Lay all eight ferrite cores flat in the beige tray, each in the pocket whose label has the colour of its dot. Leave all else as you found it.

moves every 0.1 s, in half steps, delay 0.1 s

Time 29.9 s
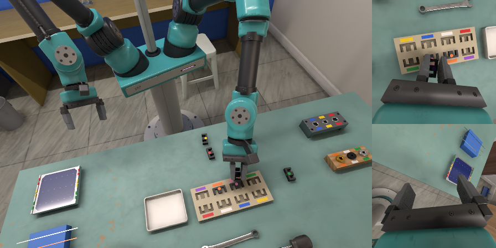C553 R409624345513575436439455435094 L525649306492577437401500513020

L469500489500538500500
L469500487500538500500
L467502487500538500500
L467500489500538500500
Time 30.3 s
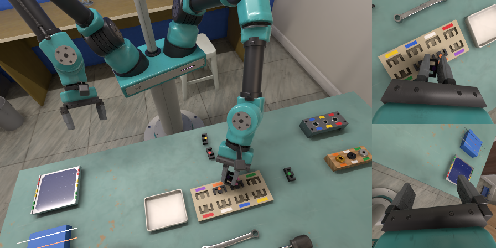C553 R409624345513575436439455435094 L517650303475577442408500540020

L467500489500538502500
L465502488500540502500
L465502488500538500500
L467502491500538500500
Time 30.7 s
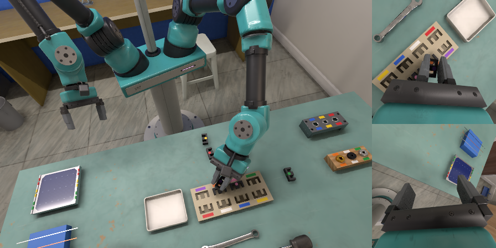C553 R409624345513575436439455435094 L510650301458577452424500565020

L467504491500538500500
L469504491500538500500
L469506491500538500500
L469506491500538502500
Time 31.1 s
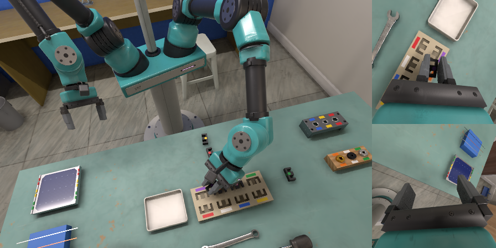C553 R409624345513575436439455435094 L503651298447577466446501584020

L469508491502538500500
L475508491500530500500
L481510494500522500500
L490508497500512500500
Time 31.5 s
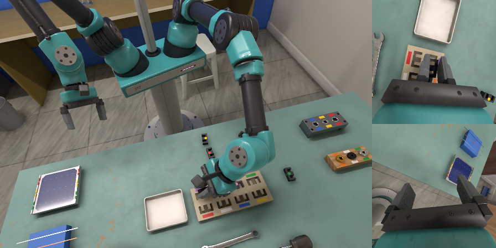C553 R409624345513575436439455435094 L496652296439577481471500596020

L496508500
hold
hold
hold
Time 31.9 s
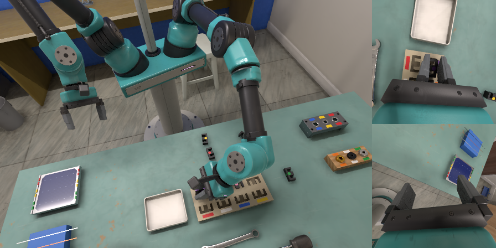C553 R409624345513575436439455435094 L495654296439577485476500597020

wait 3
L498508500
L496514498
L498514498
L500512500
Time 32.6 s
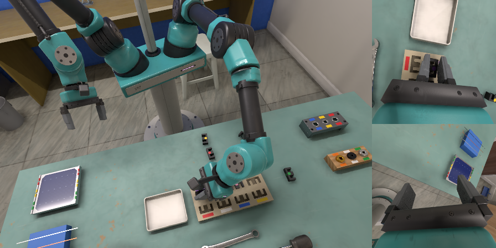C553 R409624345513575436439455435094 L494655296439577485476500597020

L500514502
L498514500
L500510500
hold
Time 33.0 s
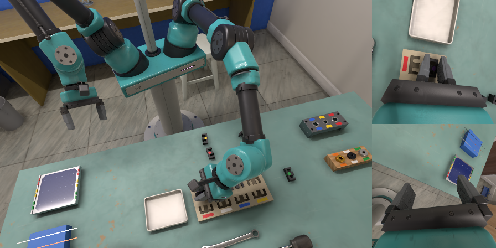C553 R409624345513575436439455435094 L494658296439577485476500597020

hold
hold
L500500500500500500510
L500500500500500500508
hold
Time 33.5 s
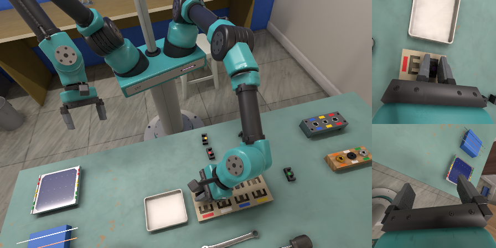C553 R409624345513575436439455435094 L494658296439577485476500597020

hold
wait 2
L500488500
R502500500500500500464 L502476502
R516504502502496498500 L513470513500494502500
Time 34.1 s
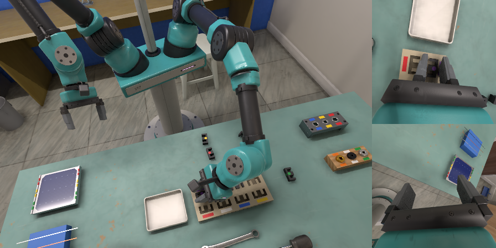C553 R409624345513575436439455435094 L494658296439577485476500597028

R534510501504490496500 L527470529502488504500
R564520503507480491500 L543458547502480504500
R592528505511472487500 L552448560501476506500
R604532507513470489500 L558444566501474506500
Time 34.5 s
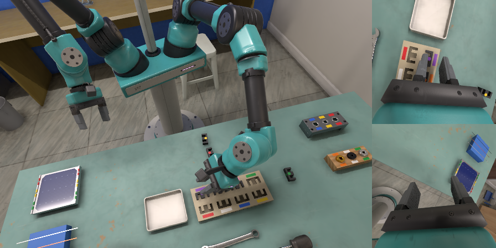C553 R417626346521577439443460429065 L500650302438576479467499594028

R606532505515470489500 L558446566501472506500
R604530505515470489500 L558444566501474506500
R602530504515472491500 L558444566501474506500
R602530504515474493500 L558444564501474506500
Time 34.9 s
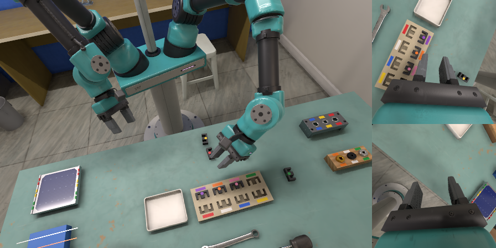C553 R440633347539580455458472414058 L513638317440573467449496586028

R602530504515474493500 L558446564503474506500
R602530504515474495500 L558446564503474506500
R598528502512476497500 L556448564502474504500
R598528502512478499500 L558446564502474504500
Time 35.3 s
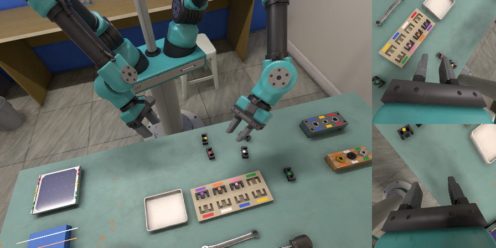C553 R462641349550582473475484405058 L525626331444571457433492574028

R598528502512478499500 L560446564501474506500
R600528502512478501500 L558446566501474506500
R600530504512480501500 L558446566501474506500
R600530504510480501500 L560444566501474506500
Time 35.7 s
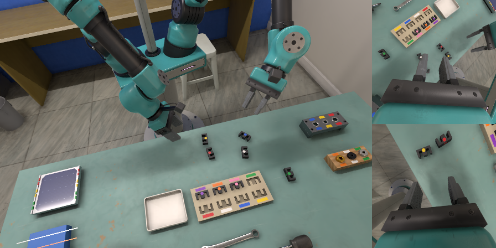C553 R484647349553584490491493401058 L538614345451569447420489559028

R596530502508482503500 L558446566501474506500
R574522504504486502500 L560446566501472506500
R546514503502492500500 L556448564503474506500
R522506500502496500500 L549454555502478504500
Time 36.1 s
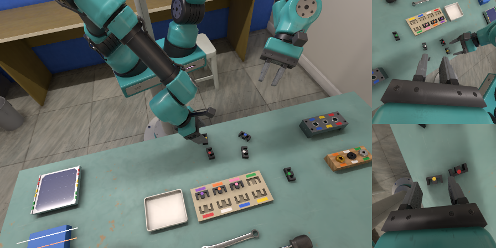C553 R504653351552586502505499400058 L551602360460567438410484541028

L536468540502484502500
L518482522502492502500
hold
hold
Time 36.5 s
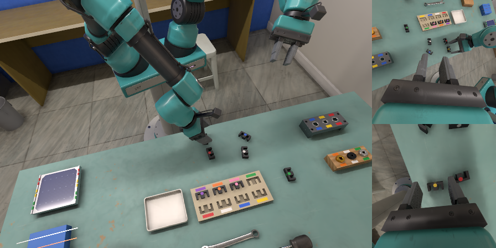C553 R506654351552586504507500400058 L559594369466567434406481529028

L500500500
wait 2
R508512501
R514524501
R512526501
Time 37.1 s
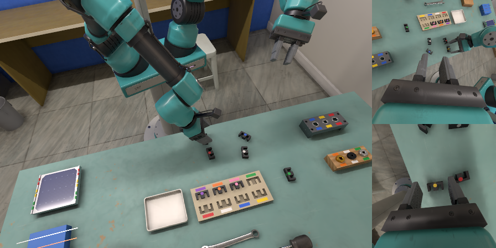C553 R507655351552586504507500400058 L559594369466567434406481529028

R504520500498502500490
R500512500
R500506500500500500500
hold
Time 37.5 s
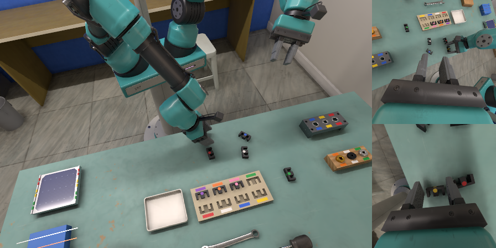C553 R508660351552586503506499400048 L559594369466567434406481529028

hold
R500498500500500500460
R500500500500500500460
R500500500500500500460
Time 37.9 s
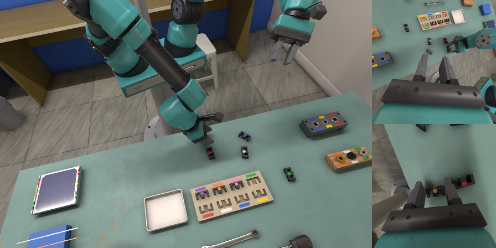C553 R508660351552586503506500400042 L559594369466567434406481529028

R500500500500500500490
R500500500500500500490
R500500500500500500490
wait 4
R500482500
R500466500
R502470496498504498500
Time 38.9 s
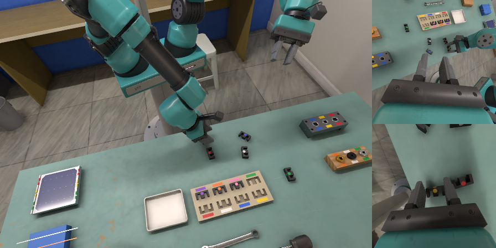C553 R508657351552586503506500400041 L559594369466567434406481529028

R507484489497508494500
R517486474495518489500
R524484460491528485500
R529486455489532485500
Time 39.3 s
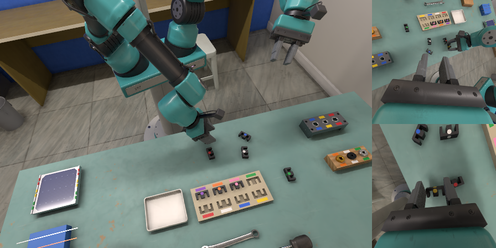C553 R511653347556582495496497400041 L559594369466567434406481529028

R531488453488534485500
R533490455487536489500
R533492455489534491500
R530494459491530493500
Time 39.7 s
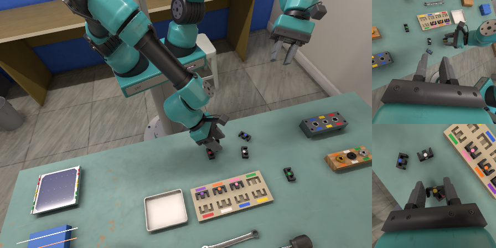C553 R518651337560575472469490405041 L559594369466567434406481529028

R524494462492528497500
R524494466494526499500
R528496459496530500500
R533496453496534500500
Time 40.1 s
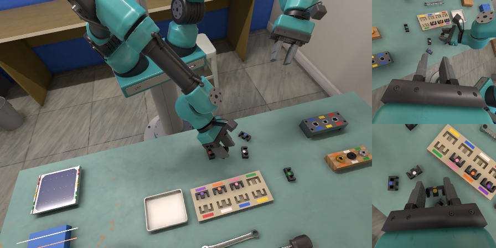C553 R524650329554572456450485415041 L559594369466567434406481529028

R535498451496538500500
R533498451498538500500
R533500449502538502500
R533502449506538503500
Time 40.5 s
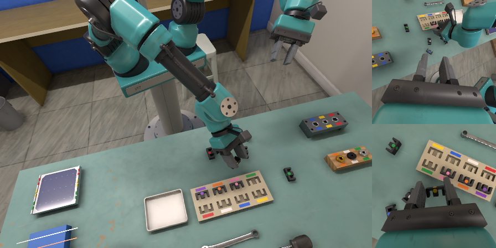C553 R531650318539571442428484433041 L559594369466567434406481529028

R533504449508538501500
R533504449510536499500
R531504449514534497500
R532508447517532496500
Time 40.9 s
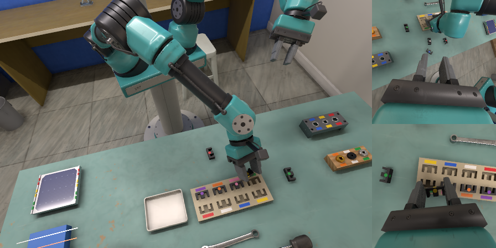C553 R539650307521576439412487455041 L559594369466567434406481529028

R531510449521530492500
R531512453521528490500
R522512466515518493500
R512512481509508495500
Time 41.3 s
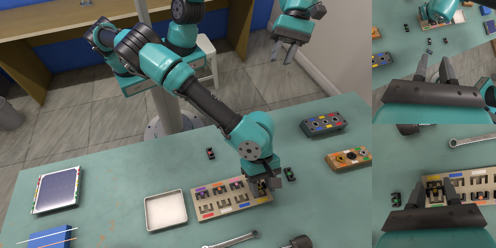C553 R545653297512585448403498474041 L559594369466567434406481529028

R505506490
R500508498
hold
hold
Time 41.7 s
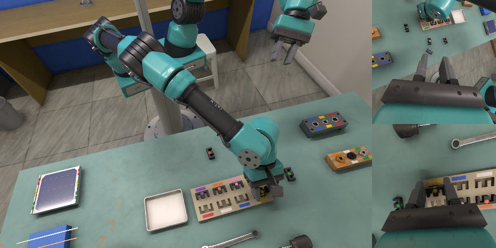C553 R546655295512586450403500476041 L559594369466567434406481529028

hold
hold
R500500500500502500500
hold
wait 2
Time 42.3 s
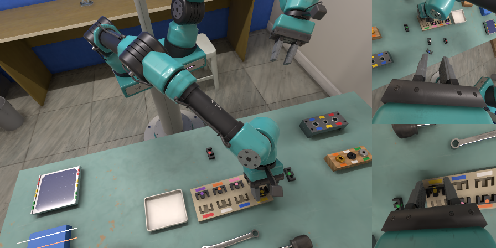C553 R546655295512586450403500477041 L559594369466567434406481529028

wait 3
R498506498500498500500
R496512498
R498514500
R500510500
R500512500
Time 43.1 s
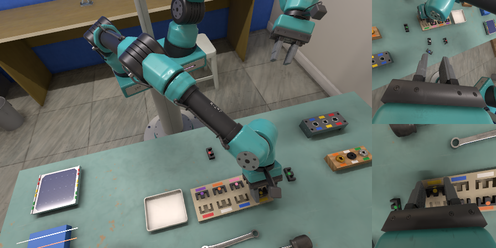C553 R546657295512586450403500476041 L559594369466567434406481529028

R500514500
R500510500
hold
hold
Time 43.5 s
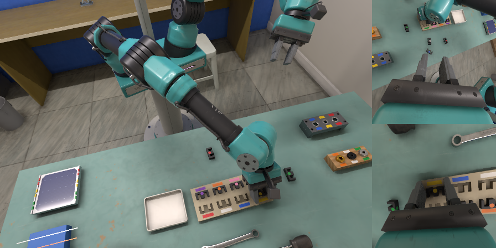C553 R546659295512585450403500476041 L559594369466567434406481529028

R500500500500500500510
R500500500500500500506
hold
hold
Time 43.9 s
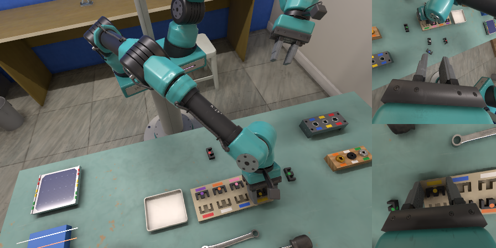C553 R546659295513586450403500476047 L559594369466567434406481529028

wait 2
R500488500
R498476502500500500490
R491476509
R482484518
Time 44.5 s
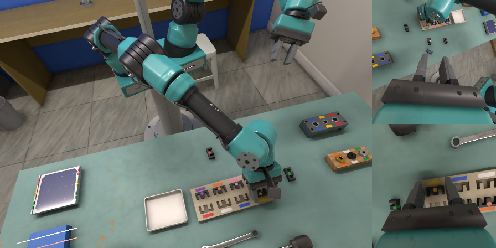C553 R546656295512586450403500476042 L559594369466567434406481529028

R459486542
R439486564
R430488575
R428494579500500500500
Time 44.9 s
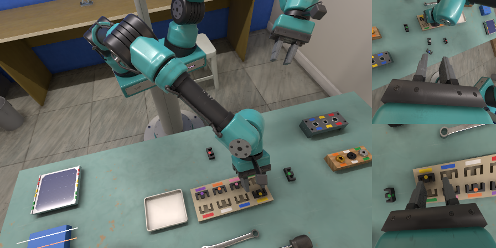C553 R537653303513585449403500476037 L559594369466567434406481529028

R428498579
R428502577
R428506577500502502500
R432510571
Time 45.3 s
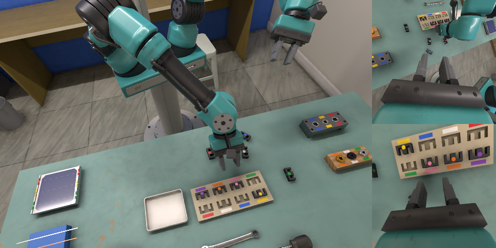C553 R521652320513585449403500476037 L559594369466567434406481529028

R452512553
R473512529
R487508513
R496502504500500500500
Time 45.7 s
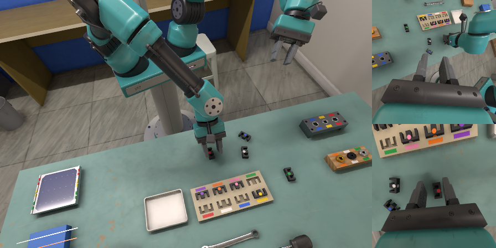C553 R510655332513585448403500476037 L559594369466567434406481529028

hold
hold
hold
R500512500
R500520500500498500500
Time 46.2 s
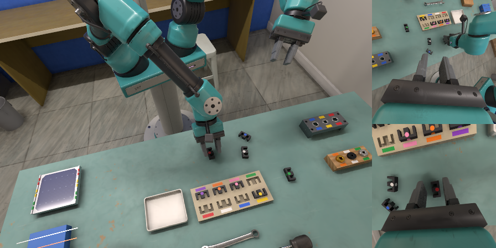C553 R510655332513585448403500476037 L559594369466567434406481529028

R500522500
R500518500500498500490
R500512500
R500506500
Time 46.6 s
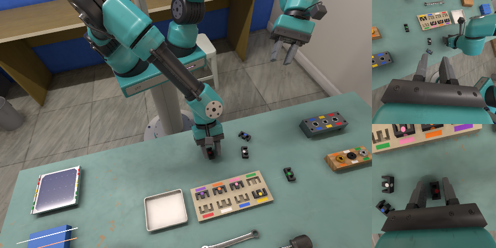C553 R510659332513585448403500475034 L559594369466567434406481529028

hold
hold
R500500500500500500473
hold
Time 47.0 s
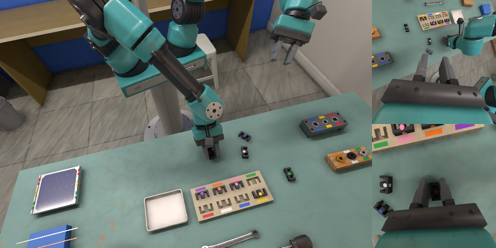C553 R510660332513585448403500475027 L559594369466567434406481529028

hold
hold
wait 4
R500482500
R500464500
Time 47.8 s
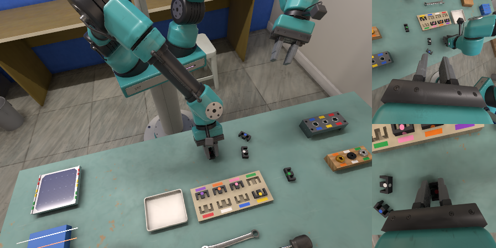C553 R510660332513585448403500475020 L559594369466567434406481529028

R500468498498498498500
R499482492496492496500
R498488480495480489500
R497486470493472485500
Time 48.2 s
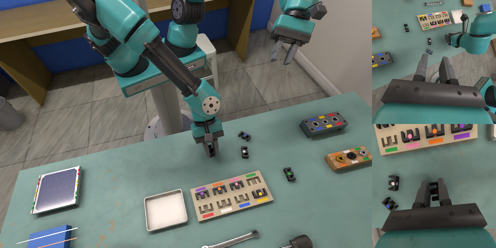C553 R510654331518583448405502470020 L559594369466567434406481529028

R496486463491466485500
R496488463491466485500
R496492465493466485500
R496492465493464485500
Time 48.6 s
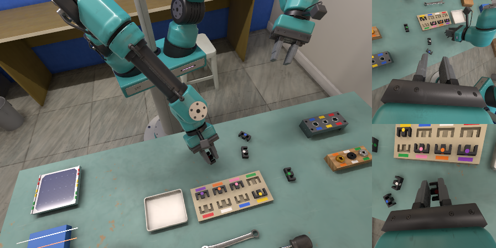C553 R509651323540577450416510447020 L559594369466567434406481529028

R494492461493464487500
R496492461493464489500
R496494461493464491500
R496494463495464493500
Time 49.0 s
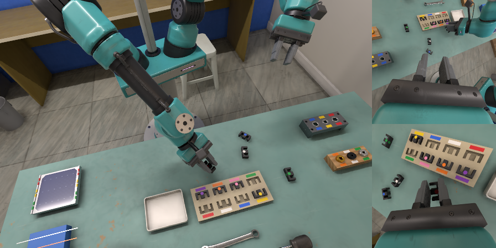C553 R508650315559571461434513426020 L559594369466567434406481529028

R496496463494462495500
R496498463494462497500
R496500463494462499500
R496498465494462503500
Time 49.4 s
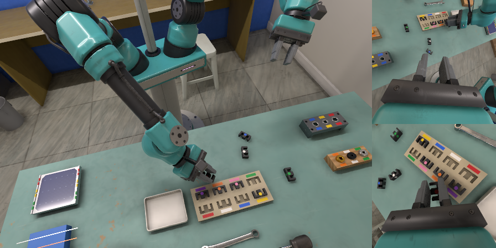C553 R507649307570567477459512410020 L559594369466567434406481529028

R494500463493464505500
R496502465493464507500
R496504465493464509500
R497506468493466511500
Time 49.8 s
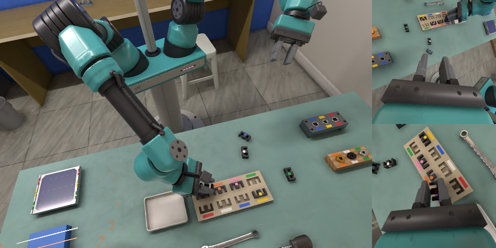C553 R506649299571570494486506401020 L559594369466567434406481529028

R498508466494466516500
R498508466494466519500
R495510467494470519500
R495512469492472519500
